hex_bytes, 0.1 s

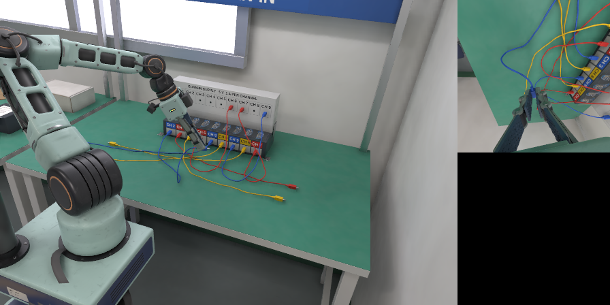R -64 534 965, 50 86 0, -1 0 100, 11. Base. Camera 674, 3 50 86, 100 -6 0

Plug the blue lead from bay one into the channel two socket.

8128FE78478C809734FFF800800800
